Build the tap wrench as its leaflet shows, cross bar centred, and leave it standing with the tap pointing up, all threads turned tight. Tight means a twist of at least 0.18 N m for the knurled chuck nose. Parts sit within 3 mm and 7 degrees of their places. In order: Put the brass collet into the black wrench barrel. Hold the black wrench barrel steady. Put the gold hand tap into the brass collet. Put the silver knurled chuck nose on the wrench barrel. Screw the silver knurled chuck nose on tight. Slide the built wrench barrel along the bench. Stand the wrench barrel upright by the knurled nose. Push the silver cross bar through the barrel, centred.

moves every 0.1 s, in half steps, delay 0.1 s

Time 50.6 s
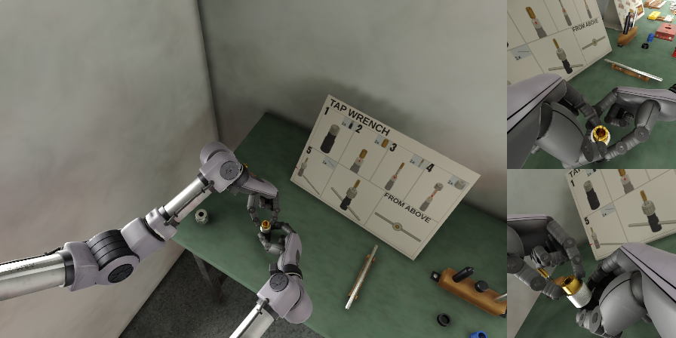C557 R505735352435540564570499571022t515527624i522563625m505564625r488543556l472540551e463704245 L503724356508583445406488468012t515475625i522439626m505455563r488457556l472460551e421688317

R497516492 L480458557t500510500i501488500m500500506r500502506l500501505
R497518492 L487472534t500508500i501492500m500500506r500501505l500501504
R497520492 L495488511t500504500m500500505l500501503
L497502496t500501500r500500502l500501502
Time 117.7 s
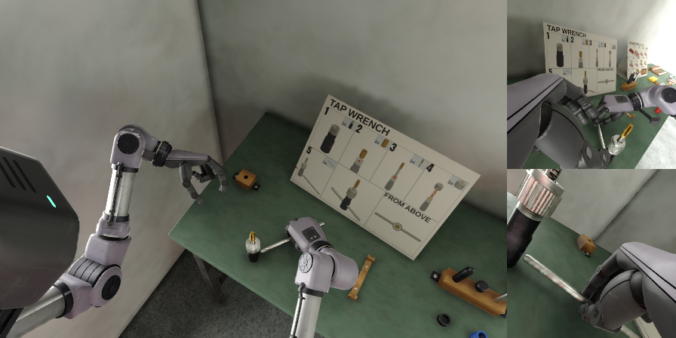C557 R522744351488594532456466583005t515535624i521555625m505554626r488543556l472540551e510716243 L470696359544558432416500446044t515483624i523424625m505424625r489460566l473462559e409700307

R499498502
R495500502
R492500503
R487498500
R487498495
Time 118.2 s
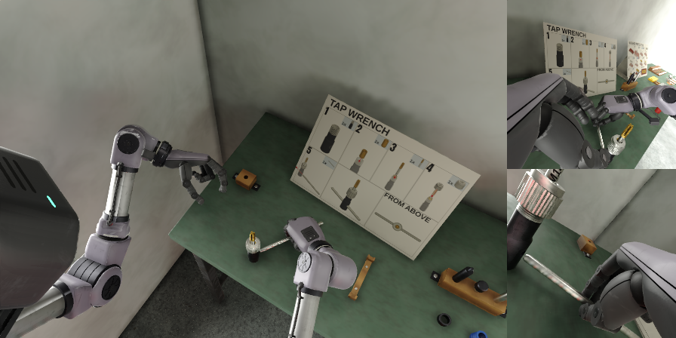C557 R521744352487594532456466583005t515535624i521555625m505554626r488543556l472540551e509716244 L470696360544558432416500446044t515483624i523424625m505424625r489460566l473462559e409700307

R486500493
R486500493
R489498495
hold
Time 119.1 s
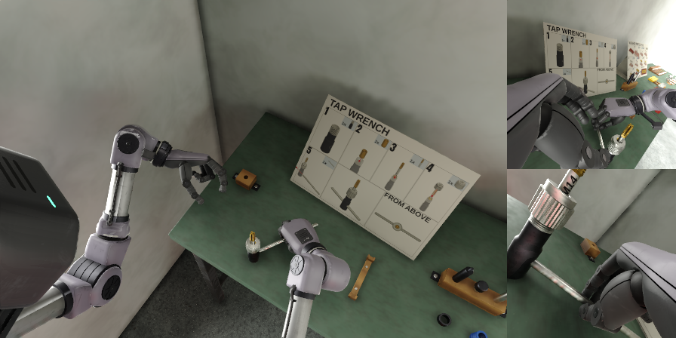C557 R518744350487594532456466583005t515535624i521555625m505554626r488543556l472540551e506717242 L470696360544558432416500446044t515483624i523424625m505424625r489460566l473462559e409700307

R483500489
R478500487499500502500
R475500487
R472500488
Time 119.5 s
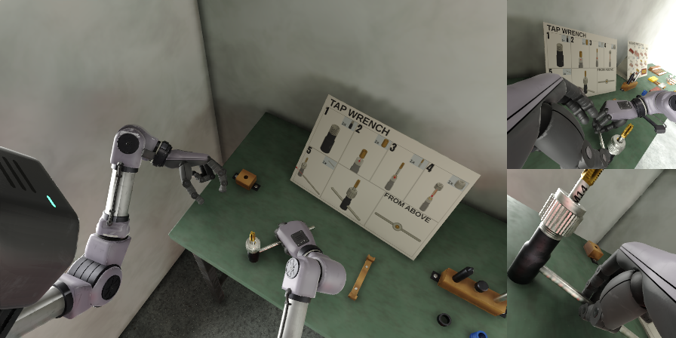C557 R515744348487594532456466583005t515535624i521555625m505554626r488543556l472540551e503718240 L470696360544558432416500446044t515483624i523424625m505424625r489460566l473462559e409700307

R470498485
R468500484
R473500486
R479500492
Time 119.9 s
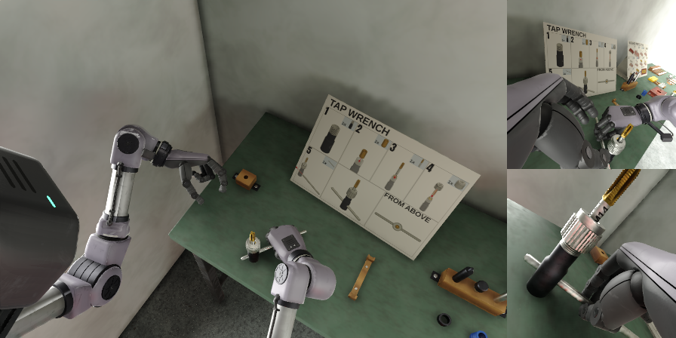C557 R508744345487594532456466583005t515535624i521555625m505554625r488543556l472540551e496719238 L470696359544558432416500446044t515483624i523424625m505424625r489460566l473462559e409700307

R489498495
R495500497
hold
hold
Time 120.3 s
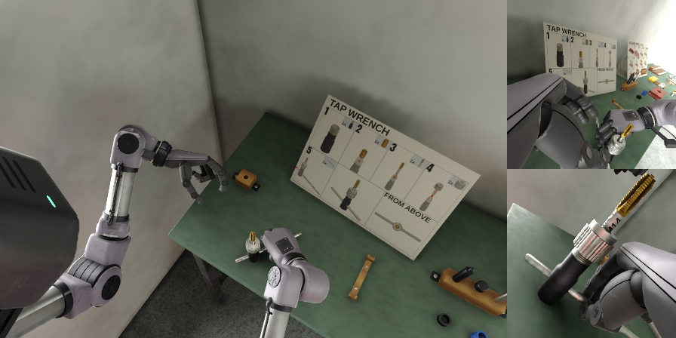C557 R505744344487594532456466583005t515535624i521555625m505554625r488543556l472540551e493720237 L470696360544558432416500446044t515483624i523424625m505424625r489460566l473462559e409700307

hold
Rt500509498i500495499m500496498
Rt500501500i500499500m500499500
Rt500499500i500501500m500501500
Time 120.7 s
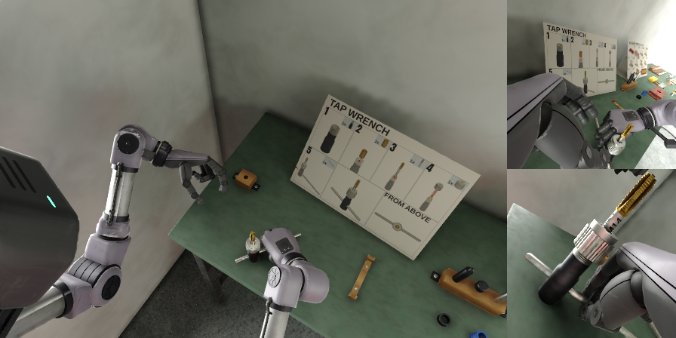C557 R505744344487594532456466583005t515534624i521555626m505554626r488543556l472540551e493720237 L470696360544558432416500446044t515483624i523424625m505424625r489460566l473462559e409700307

hold
Rt500500499i500501499m500501499
Rt500500499i500501500m500501500
Rt500496500i500505500m500504500
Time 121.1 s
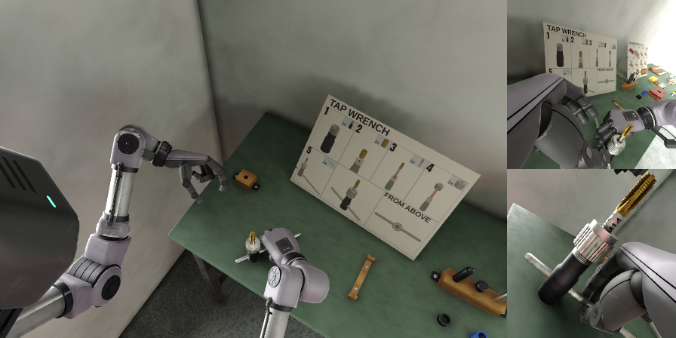C557 R505744344487594532456466583009t515532624i521556625m505556625r488543556l472540551e493720237 L470696360544558432416500446044t515483624i523424625m505424625r489460566l473462559e409700307

Rt500493500i501508500m500509500r500498504l500499504
Rt500495500r500497506
Rt500498500r500498507l500499505
Rt500502500r500500506l500499504
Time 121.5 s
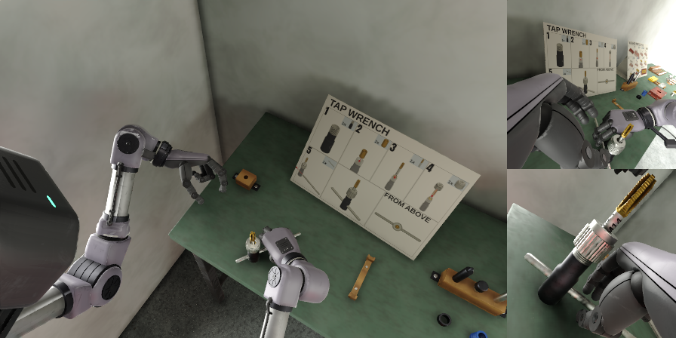C557 R505744344487594532456466583022t515527624i522564625m505564625r489540561l473539554e493720237 L470696360544558432416500446044t515483624i523424625m505424625r489460566l473462559e409700307

Rr500500504l500499504
hold
hold
R505500503l500500501
R520502510
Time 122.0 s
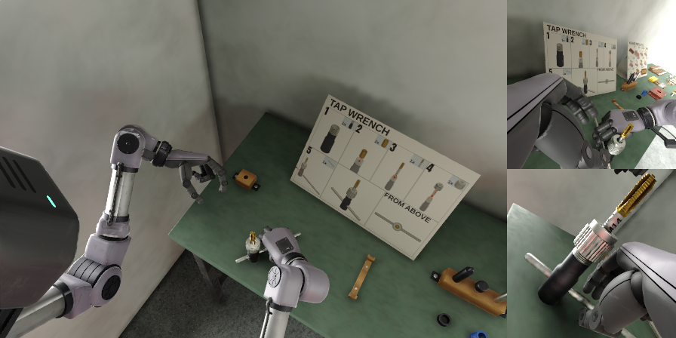C557 R505744344487594532456466583021t515529624i522564625m505565625r489540566l473538559e493720237 L470696360544558432416500446044t515483624i523424625m505424625r489460566l473462559e409700307

R531502514
R537502516
R537502516
R535504515
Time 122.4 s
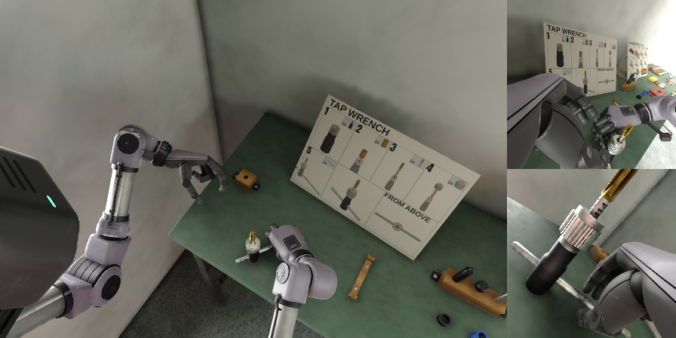C557 R510744346487594532456466583021t515529624i522564625m505565625r489540566l473538560e499719239 L470696360544558432416500446044t515483624i523424625m505424625r489460566l473462559e409700307

R527502514
R514502507
R504500502
hold
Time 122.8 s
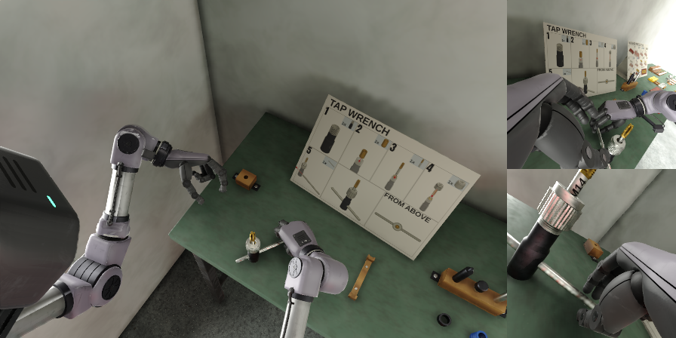C557 R517745349487594532456466583021t515529624i522565625m505565625r489540566l473538560e505718241 L470696360544558432416500446044t515483624i523424625m505424625r489460566l473462559e409700307

hold
R500498500499502502500t500502500i500498500m500496500
Rt500504500i500496500m500495500
R500498500496502503500i500496500m500495500
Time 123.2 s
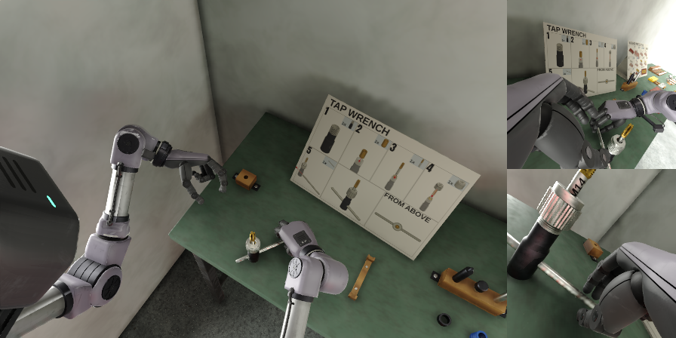C557 R517745349486594532457466583020t515529624i522564625m505564626r489540566l473538560e505718241 L470696360544558432416500446044t515483624i523424625m505424625r489460566l473462559e409700307

R500498500496504503500t500504500i500496500m500494500
Rt500503500i500496500m500494500
R498500499t500503500i500496500m500494499
Rt500499500i500495500m500499499
